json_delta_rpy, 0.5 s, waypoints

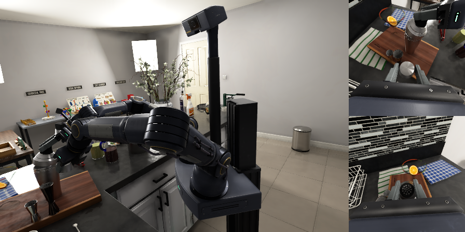R 740 0 1186, 82 36 -45, 41 -91 0, 35. L 606 127 1145, 59 -39 -71, -55 -84 0, 43. Base. Camera 267 813 1466, -12 -96 -25, -99 14 -8

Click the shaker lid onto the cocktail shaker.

{"right": {"position": {"x": 11.6, "y": 5.1, "z": -2.8}, "rotation": {"roll": -0.6, "pitch": 1.6, "yaw": 0.0}, "grip": 0.01}, "left": {"position": {"x": 0.0, "y": -0.1, "z": -0.2}, "grip": 0.31}, "base": {"forward": -0.1, "left": 0.0, "turn_left": 0.0}}
